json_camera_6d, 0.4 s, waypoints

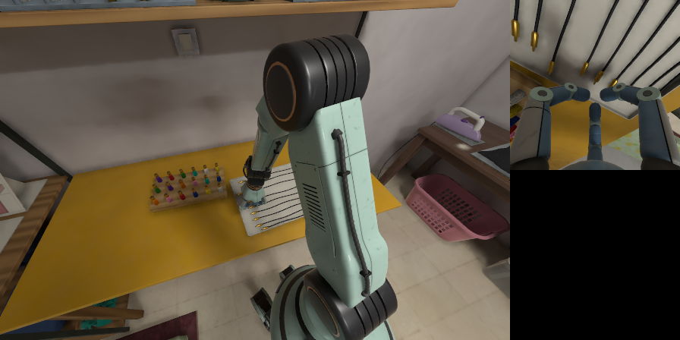R -21 146 746, -14 62 77, 33 77 -55, 17, tips 0 -17 133, 14 8 133, -14 8 133. Base. Head -34 49. Camera 713, 0 -66 -75
{"arm": {"position": [-0.021, 0.146, 0.746], "rotation": [0.935, -0.179, 0.307, 0.328, 0.766, -0.553], "gripper": 0.017, "thumb": [0.000, -0.017, 0.133], "index": [0.014, 0.008, 0.133], "middle": [-0.014, 0.008, 0.133]}, "base": [0.000, 0.000, 0.000], "head": [-0.594, 0.852]}

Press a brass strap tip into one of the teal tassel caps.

{"arm": {"position": [-0.010, 0.161, 0.771], "rotation": [0.930, -0.196, 0.311, 0.344, 0.759, -0.553], "gripper": 0.017, "thumb": [0.000, -0.017, 0.133], "index": [0.014, 0.008, 0.132], "middle": [-0.014, 0.008, 0.132]}, "base": [0.000, 0.000, 0.000], "head": [-0.577, 0.850]}
